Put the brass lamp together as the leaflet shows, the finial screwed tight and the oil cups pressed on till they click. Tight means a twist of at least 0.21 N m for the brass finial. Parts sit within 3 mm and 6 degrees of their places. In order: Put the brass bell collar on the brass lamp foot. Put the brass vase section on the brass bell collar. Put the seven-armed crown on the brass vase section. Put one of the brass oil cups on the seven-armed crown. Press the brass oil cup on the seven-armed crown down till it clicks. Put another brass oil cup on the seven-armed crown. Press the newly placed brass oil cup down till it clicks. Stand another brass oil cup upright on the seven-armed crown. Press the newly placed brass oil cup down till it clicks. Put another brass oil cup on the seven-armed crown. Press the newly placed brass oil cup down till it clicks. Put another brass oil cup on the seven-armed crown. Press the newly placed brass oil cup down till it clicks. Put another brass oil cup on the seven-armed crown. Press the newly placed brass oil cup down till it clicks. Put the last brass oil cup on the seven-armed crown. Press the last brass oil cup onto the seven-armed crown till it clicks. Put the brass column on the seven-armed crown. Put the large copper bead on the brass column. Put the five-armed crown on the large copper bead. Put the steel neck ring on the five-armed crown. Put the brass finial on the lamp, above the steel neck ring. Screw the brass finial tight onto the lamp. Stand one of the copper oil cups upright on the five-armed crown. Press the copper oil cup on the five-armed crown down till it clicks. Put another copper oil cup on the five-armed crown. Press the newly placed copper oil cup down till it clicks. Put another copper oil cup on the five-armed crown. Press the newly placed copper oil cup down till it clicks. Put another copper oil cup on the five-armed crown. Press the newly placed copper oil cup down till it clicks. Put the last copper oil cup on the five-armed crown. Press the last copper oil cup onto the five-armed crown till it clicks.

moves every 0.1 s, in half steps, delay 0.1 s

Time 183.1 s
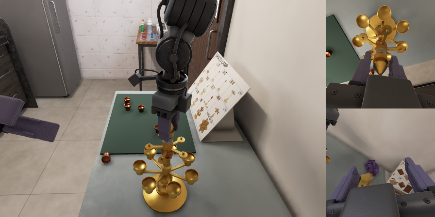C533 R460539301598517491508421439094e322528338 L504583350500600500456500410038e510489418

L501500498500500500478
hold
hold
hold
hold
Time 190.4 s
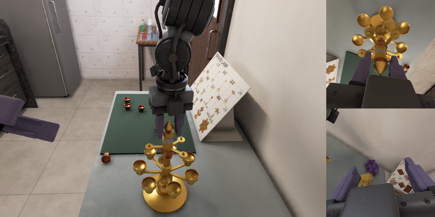C533 R460539301598517491508421439094e322529338 L504583350500600501410500456038e511486417

L500500500500394500500
L499502502500420500500e496516509
L500500500500464500500
hold
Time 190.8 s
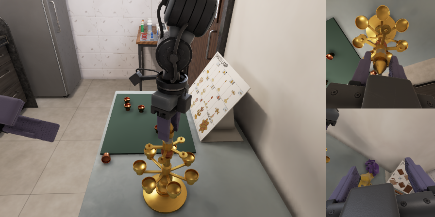C533 R460539301598517491508421439094e322529338 L504583350500600501456500410038e510489418

L500500500500500500500
L500500500500500500478
hold
hold
hold
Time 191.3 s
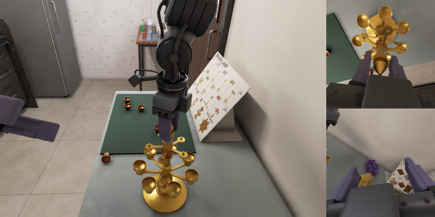C533 R460538301598517491508421439094e322529338 L504583350500600501457501410029e510489418

hold
hold
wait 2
L500500500500544500500
L500500500500590500500
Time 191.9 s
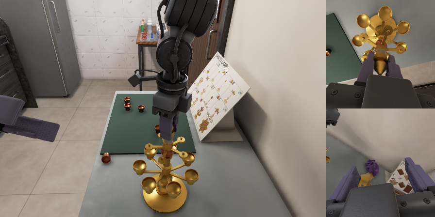C533 R460539301598517491508421439094e322529338 L504583350500600501445500416027e510489418

L500500500500604500500e508474493
L500500500500604500500
L500500500500606500500
L500500500500606500500e505472489
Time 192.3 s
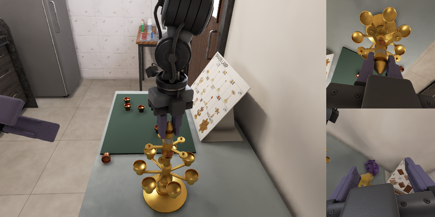C533 R460539301598517491508421439094e322529338 L504583350500600500402500482027e512484416

L500500500500604500500
L500500500500604500500
L500500500502604501500e503472488
L500500500502606501500
